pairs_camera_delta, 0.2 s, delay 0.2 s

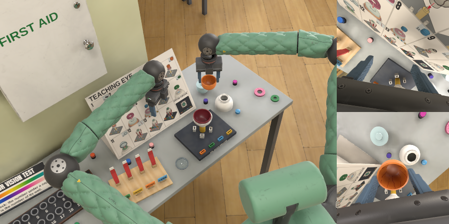R 181 -146 1678, 8 62 78, 100 -3 -8, 68. L -40 -27 1605, 8 62 78, 46 -72 52, 87. Base. Camera 1418, -8 -62 -78

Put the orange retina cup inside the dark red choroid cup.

R: position x=-28 y=+62 z=-81 rotation rx=-0.4 ry=-1.5 rz=-1.8 grip=-6 | L: position x=+0 y=+0 z=+0 | base forward=+0 left=+0 turn_left=+0.0
